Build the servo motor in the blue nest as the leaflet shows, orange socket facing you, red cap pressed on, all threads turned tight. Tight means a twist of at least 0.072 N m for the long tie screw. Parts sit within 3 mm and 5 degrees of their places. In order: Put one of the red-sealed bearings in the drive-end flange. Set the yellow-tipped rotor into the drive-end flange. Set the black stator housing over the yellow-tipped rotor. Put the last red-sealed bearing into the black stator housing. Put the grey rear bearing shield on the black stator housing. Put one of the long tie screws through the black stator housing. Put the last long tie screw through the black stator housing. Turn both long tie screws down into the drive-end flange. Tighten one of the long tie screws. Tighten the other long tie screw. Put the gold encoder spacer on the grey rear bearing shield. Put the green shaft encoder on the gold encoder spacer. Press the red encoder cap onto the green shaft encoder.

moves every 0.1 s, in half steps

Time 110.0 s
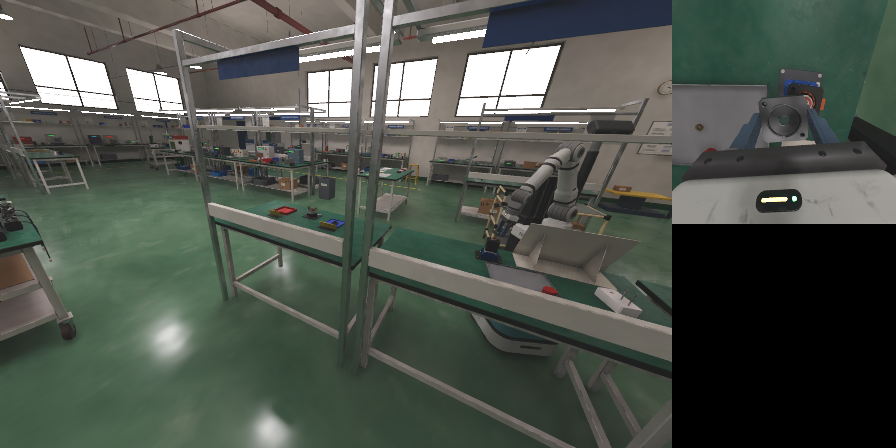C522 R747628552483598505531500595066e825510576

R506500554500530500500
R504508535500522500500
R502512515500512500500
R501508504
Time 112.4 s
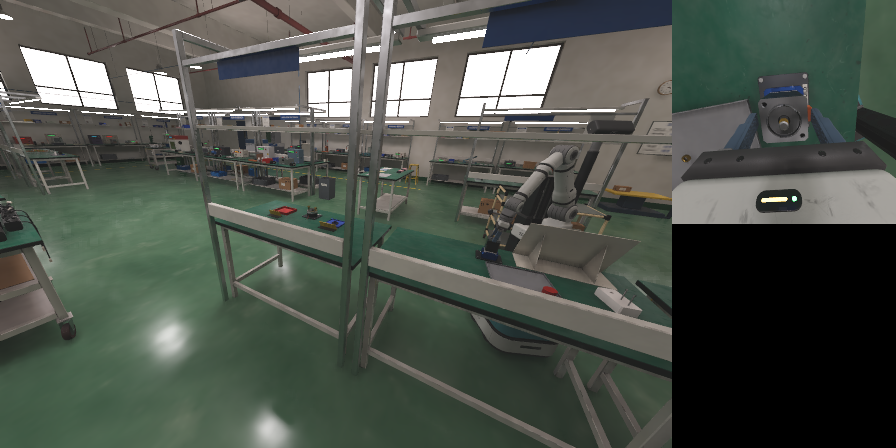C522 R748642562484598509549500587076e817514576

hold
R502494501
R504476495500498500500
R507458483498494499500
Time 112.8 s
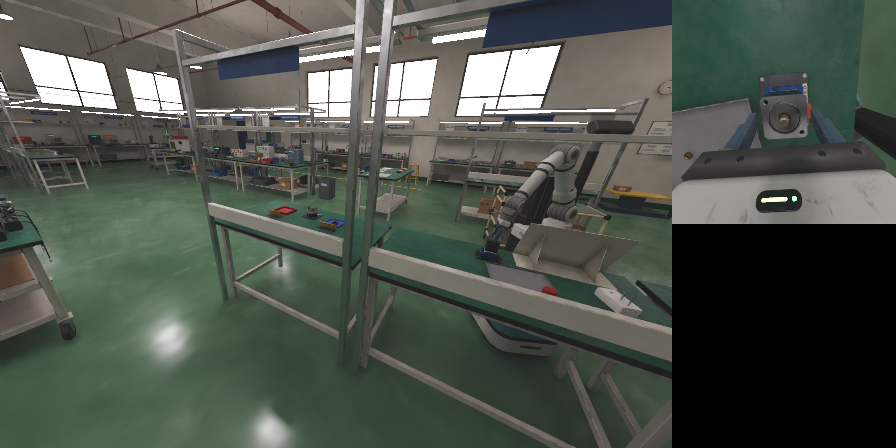C522 R748639561484598509548500588076e819513576

R521460452498480499500
R535472423500468500500
R541482408500464500500
R544486407498462499500
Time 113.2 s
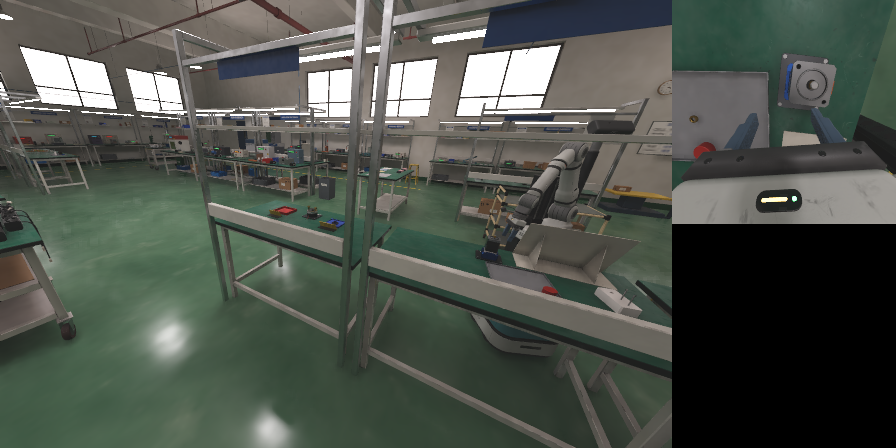C522 R754633548482598505531500595076e826510573

R545488411499462497500
R545488411500462500500
R545488409498462499500
R549490411498460499500
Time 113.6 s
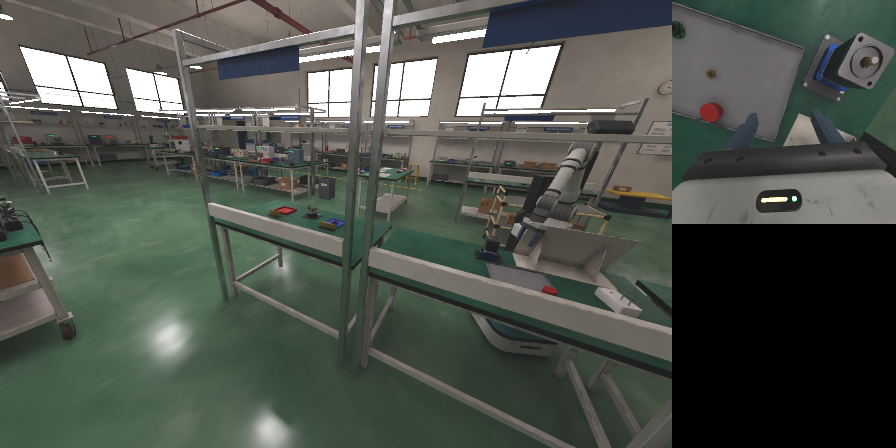C522 R765630526482598499499501600076e832509567

R550492413498460499500
R552492416500462500500
R551494417499462502500
R553496418497462501500
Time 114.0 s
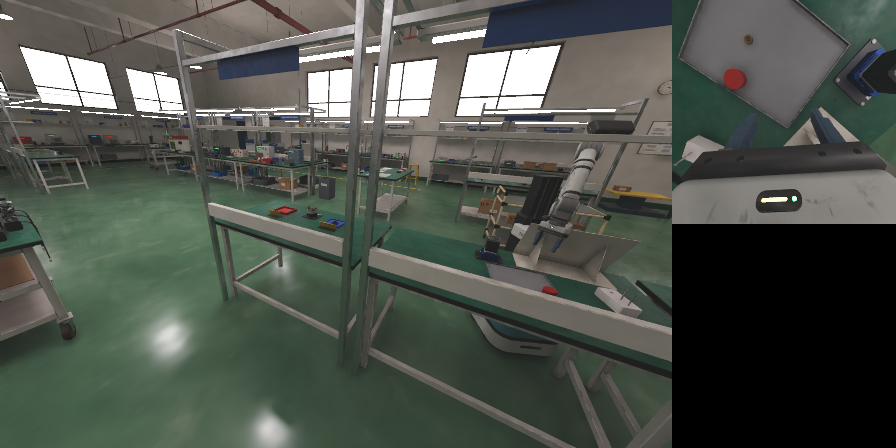C522 R777629507482598494470500595076e836509562

R557496419498462499500
R561498420500462500500
R564502424499462502500
R565504426497462501500
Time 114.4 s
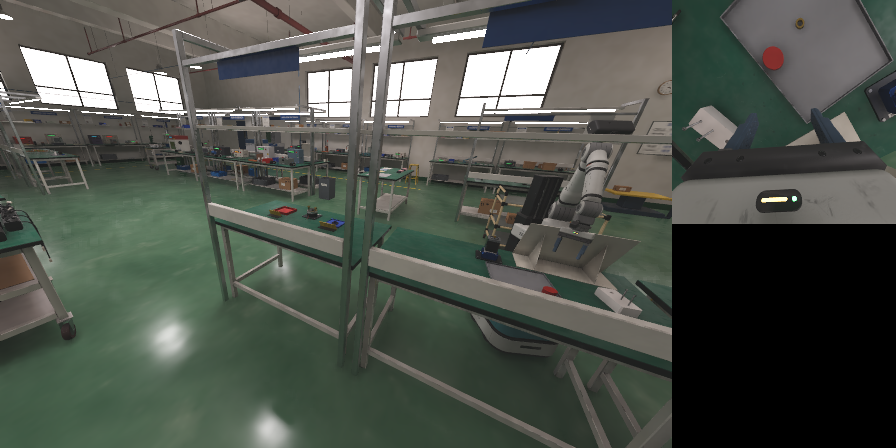C522 R788629492484598490448500585076e840510556

R568506429497462501500
R572508430497462501460
R577512434498462499460
R580514437498462499460
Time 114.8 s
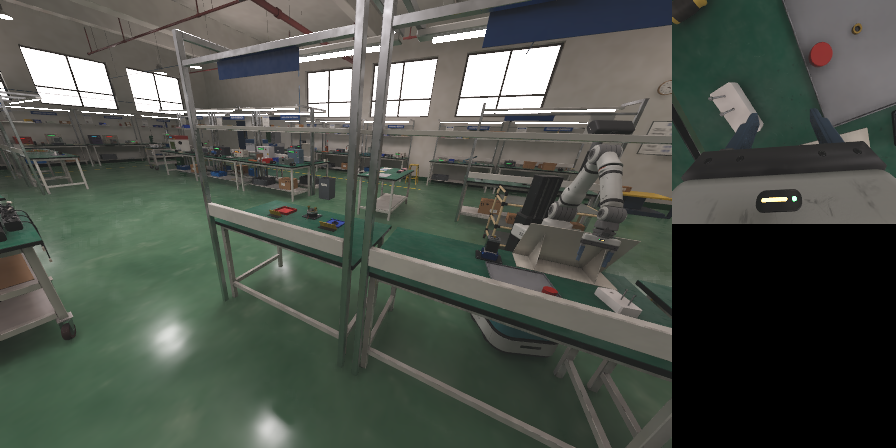C522 R806631476487598484423501564069e845512550

R580516439497462501460
R582516440497462501461
R579516441497462501500
R574516444496464501500
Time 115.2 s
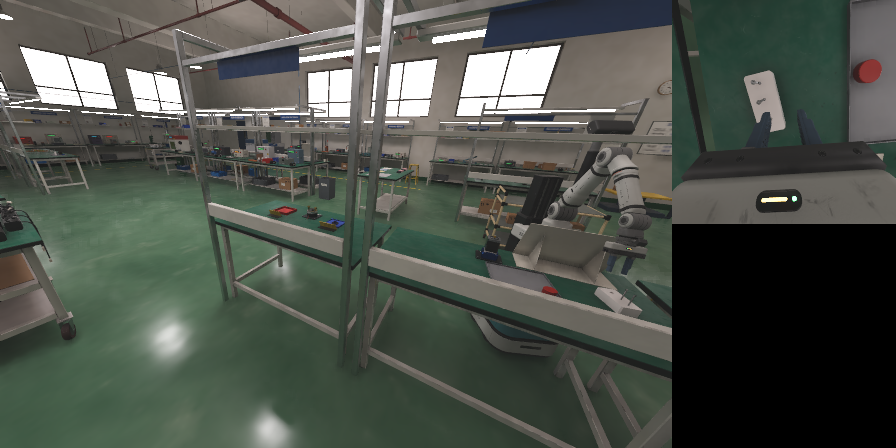C522 R823635463491597479408500540033e849514542

R561522452496470501500
R543526463497476501500
R522524477497486501500
R508518488498492499500
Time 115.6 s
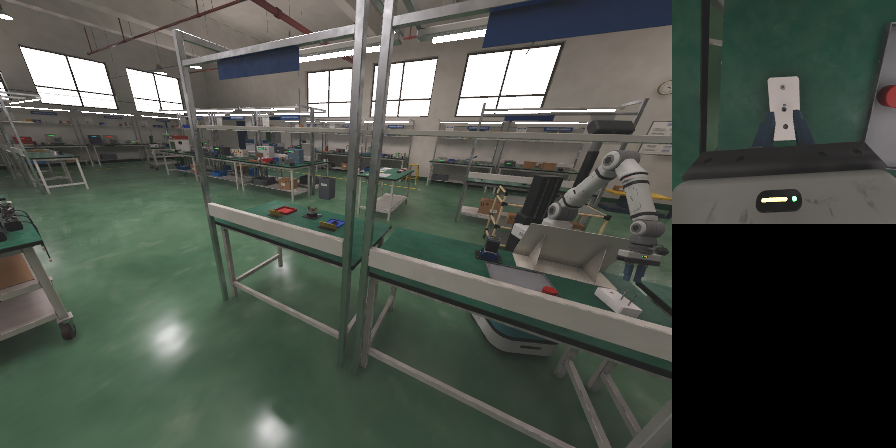C522 R831640456493597476403500526025e852518536

R501510498
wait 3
R500500500
hold
hold
